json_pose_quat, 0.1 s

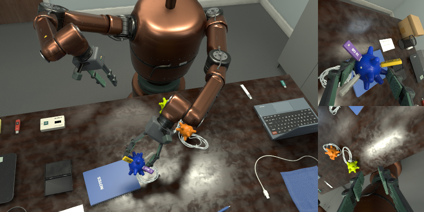R 508 -368 307, -9 37 -92, -35 -88 -32, 40. L 802 -308 162, 32 -62 -71, -48 -76 45, 81. Camera 1291 -393 1121, -60 19 -78, 24 97 5
{"right": {"position": [0.508, -0.368, 0.307], "rotation": [0.179, -0.966, 0.168, 0.078], "gripper": 0.040}, "left": {"position": [0.802, -0.308, 0.162], "rotation": [0.295, 0.907, -0.184, 0.239], "gripper": 0.081}}

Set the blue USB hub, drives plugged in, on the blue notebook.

{"left": {"position": [0.778, -0.347, 0.117], "rotation": [0.295, 0.906, -0.186, 0.239], "gripper": 0.072}}
